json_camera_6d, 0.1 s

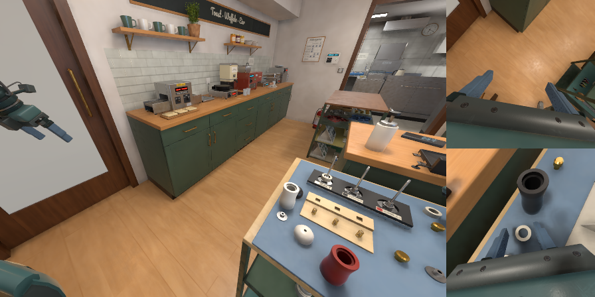R 772 212 454, 65 65 40, 4 50 -87, 52. L -590 -40 515, 8 60 80, 98 8 -16, 110. Base. Camera 1312, 0 -86 -51
{"right": {"position": [0.772, 0.212, 0.454], "rotation": [0.762, -0.576, -0.295, 0.042, 0.499, -0.865], "gripper": 0.052}, "left": {"position": [-0.590, -0.040, 0.515], "rotation": [0.163, -0.795, 0.584, 0.983, 0.084, -0.161], "gripper": 0.110}, "base": [0.000, 0.000, 0.000]}

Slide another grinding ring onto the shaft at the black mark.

{"right": {"position": [0.772, 0.229, 0.462], "rotation": [0.762, -0.576, -0.295, 0.043, 0.500, -0.865], "gripper": 0.052}, "left": {"position": [-0.590, -0.040, 0.515], "rotation": [0.163, -0.795, 0.584, 0.983, 0.084, -0.161], "gripper": 0.110}, "base": [0.000, 0.000, 0.000]}
